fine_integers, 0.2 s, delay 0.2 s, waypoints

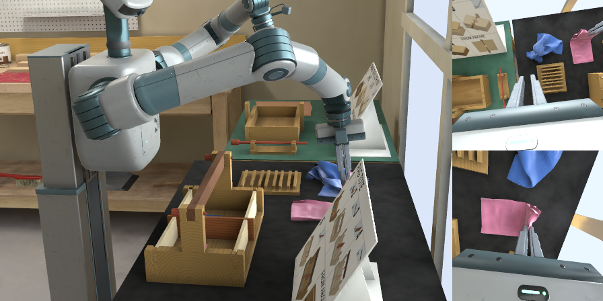R 666 37 921, 13 0 -99, 99 4 13, 4. L 463 402 1143, 30 -1 -95, 2 -100 1, 18. Base. Camera 597 -1639 1559, -15 94 -31, 99 15 -3
66569,3672,92148,21144,21928,1397,358,46324,40196,114308,30939,366,4831,1797,0,0,0

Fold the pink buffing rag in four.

62757,3485,91292,20622,21384,2424,580,46280,40167,114286,30935,365,4849,1797,-26,10,-3
